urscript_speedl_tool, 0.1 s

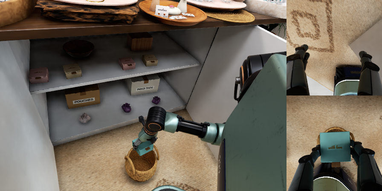R 82 704 448, -10 98 16, 85 -1 53, 70, tips 0 -41 153, 12 46 153, -12 46 153. L -326 660 -5, 0 100 0, 34 0 94, 126, tips 0 75 145, 12 -74 147, -12 -74 147. Camera 977, 8 66 74, 99 -12 0

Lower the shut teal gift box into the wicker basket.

speedl(in_tool([-0.049, 0.010, 0.080, 0.00, 0.00, 0.00]), a=5) # right
rq_move(143) # right
set_thumb([0.000, 0.000, 0.000]) # right
set_index([0.000, 0.000, 0.000]) # right
set_middle([0.000, 0.000, 0.000]) # right
speedl(in_tool([0.000, 0.000, 0.000, 0.00, 0.00, 0.00]), a=5) # left
rq_move(0) # left
set_thumb([0.000, 0.000, 0.000]) # left
set_index([0.000, 0.000, 0.000]) # left
set_middle([0.000, 0.000, 0.000]) # left
